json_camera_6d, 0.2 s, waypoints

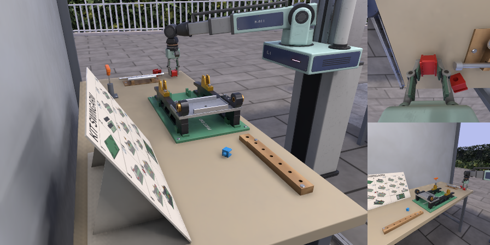R -59 -292 1584, 3 91 42, -94 16 -29, 33. Base. Camera 1237, -3 -90 -43
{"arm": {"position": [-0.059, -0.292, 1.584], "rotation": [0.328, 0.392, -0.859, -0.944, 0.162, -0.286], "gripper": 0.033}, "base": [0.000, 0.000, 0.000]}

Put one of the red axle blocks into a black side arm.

{"arm": {"position": [-0.049, -0.303, 1.550], "rotation": [0.328, 0.392, -0.859, -0.944, 0.162, -0.286], "gripper": 0.023}, "base": [0.000, 0.000, 0.000]}
